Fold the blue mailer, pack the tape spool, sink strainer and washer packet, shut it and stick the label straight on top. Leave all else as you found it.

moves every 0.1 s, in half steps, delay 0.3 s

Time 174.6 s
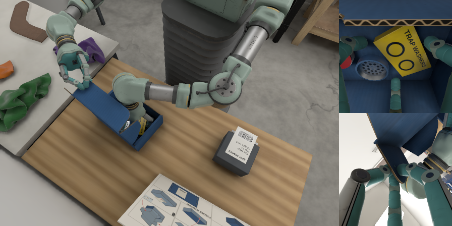C565 R433621335547514413585517549000t500492646i507507646m495501646e413627455 L462677325493599492599506484093t500555646i547473646m453473647e536617325

hold
R502498499t500513493i486490491m515494490
R499498503t500504497i494495496m505499496
R495498504t500496499i503500500m495505500
R490500508t500494500i505501501m492507501 Li509492502
R473500520t500494501i505501501 Lt500500501
R457500534t500495501i504501501
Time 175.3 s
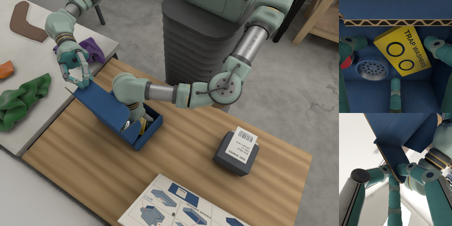C565 R433621336547514413586515549001t500491646i508506646m494501645e413626455 L462677325493599492599506484093t500555646i547473646m453473647e536617325

R443504544t500498500i502501500
R435508549t500501500
R423520551t500501500 Li509492500
R418530550i499500500
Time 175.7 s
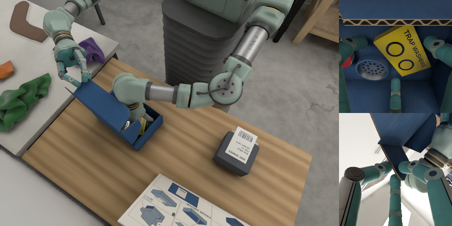C565 R428621339547514413586515549015t500484647i513507647m487507646e412626459 L462677325492599493599506484093t500554647i547473647m453473647e536617325

R420546537505498502500 Li510492500
R428560517512498504500
R442578493519496506500
R454590472524496508500
